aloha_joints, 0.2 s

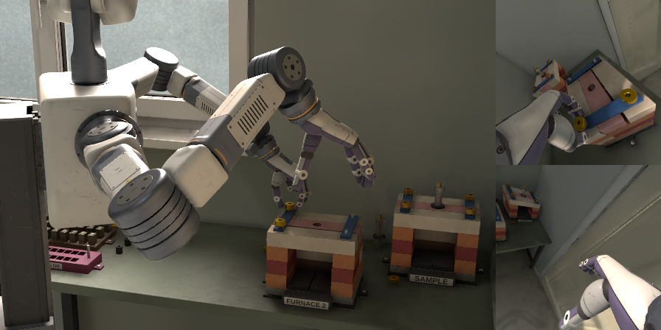R joints 109 89 -74 125 -92 88 -145, 420 -381 491, 0 0 -100, 100 0 0, 96, tips 15 -12 123, 21 106 124, 4 106 125, -13 107 122, -28 104 102. L joints 99 58 -122 105 67 -32 32, 564 248 209, 0 0 -100, -88 47 0, 29, tips 15 -25 124, 23 -69 125, 7 -68 125, -10 -40 66, -21 -39 59. Torso joints 818. Base. Camera -41 -1502 896, 26 92 -30, 96 -27 0
[1.726, 1.014, -2.129, 1.833, 1.174, -0.550, 0.567, 0.30, 0.015, -0.025, 0.124, 0.023, -0.069, 0.125, 0.007, -0.068, 0.125, -0.010, -0.040, 0.066, -0.021, -0.039, 0.059, 1.894, 1.556, -1.293, 2.173, -1.600, 1.537, -2.523, 1.00, 0.015, -0.012, 0.123, 0.021, 0.106, 0.124, 0.004, 0.106, 0.125, -0.013, 0.107, 0.122, -0.028, 0.104, 0.102, 0.818, 0.000, 0.000, 0.000]

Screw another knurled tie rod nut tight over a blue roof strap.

[1.657, 1.001, -2.036, 1.902, 0.871, -0.777, 1.085, 0.30, 0.016, -0.024, 0.124, 0.023, -0.069, 0.125, 0.007, -0.068, 0.125, -0.010, -0.040, 0.065, -0.021, -0.039, 0.059, 1.893, 1.557, -1.294, 2.173, -1.600, 1.536, -2.524, 1.00, 0.015, -0.012, 0.123, 0.021, 0.106, 0.124, 0.004, 0.106, 0.125, -0.013, 0.107, 0.122, -0.028, 0.104, 0.102, 0.819, 0.000, 0.000, 0.000]
